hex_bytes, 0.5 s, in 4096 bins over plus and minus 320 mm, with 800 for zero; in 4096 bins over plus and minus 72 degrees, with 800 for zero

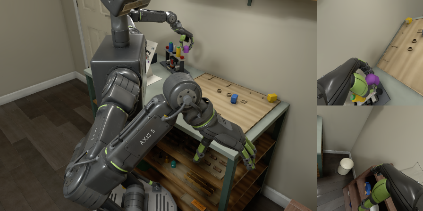R 147 442 437, 0 100 0, 100 0 -1, 96, tips 15 -12 123, 21 106 124, 4 106 125, -13 107 122, -28 104 102. L 170 578 1545, 0 100 0, -95 0 -31, 25, tips 15 -25 124, 24 -65 125, 6 -66 125, -10 -43 56, -22 -42 51. Base. Camera 801, -1 55 84, 100 1 0

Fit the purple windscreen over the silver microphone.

8047FE7FE7FD7FE8000008008008008008008008008008008008008008008008004928347357FF803757E50800800800800800800800800800800800800800800800800800800
